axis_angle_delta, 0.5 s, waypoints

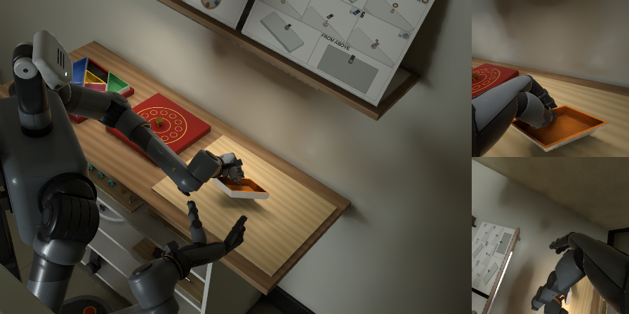R 355 -318 406, 53 84 13, 82 -48 -31, 96, tips 17 -13 122, 29 106 123, 6 107 125, -18 107 121. L 625 27 80, 49 -24 -84, -42 -91 1, 0, tips 17 -39 123, 24 -53 125, 6 -53 124, -13 -40 61. Base. Camera -78 -1035 1399, 39 61 -69, 89 -44 12

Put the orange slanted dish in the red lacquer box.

right position: 0.0 0.1 0.0
left position: 1.0 -0.6 1.6; rotation: 0.00 -0.01 -1.00 25.1; gripper: 0.0; thumb: 0.6 -3.7 -2.2; index: -0.2 2.1 -1.1; middle: 0.0 1.8 -1.1; ring: 0.0 -0.1 -0.4
base: 0.0 0.0 0.1
